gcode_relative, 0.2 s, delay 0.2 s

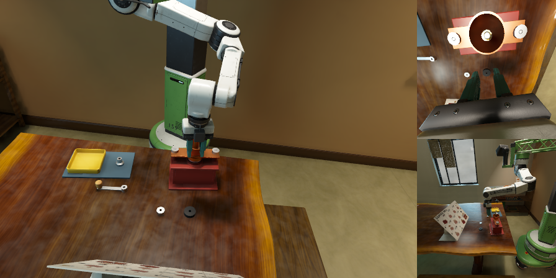R 516 432 205, 0 1 -100, -63 78 0, 32. Base. Camera 1128 752 800, -72 -33 -61, -49 87 11

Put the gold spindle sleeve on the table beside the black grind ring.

G91 G1 X-22.9 Y-12.1 Z26.5
